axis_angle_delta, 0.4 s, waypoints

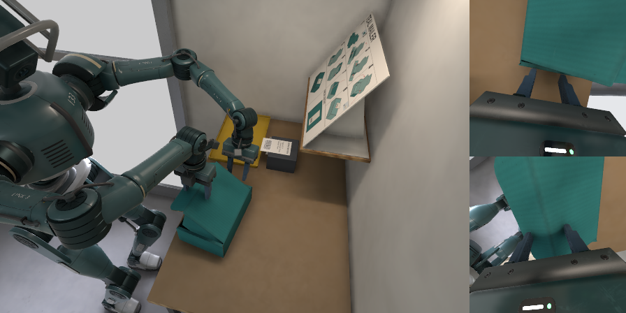R 457 19 954, -4 1 -100, 98 -20 -4, 63. L 553 152 900, -6 -25 -97, -98 20 1, 45. Base. Camera 677 -464 1637, -15 68 -72, 98 21 0

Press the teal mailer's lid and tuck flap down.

right position: 0.0 0.0 0.0
left position: -0.4 -0.4 -2.2
base: 0.0 0.0 0.0
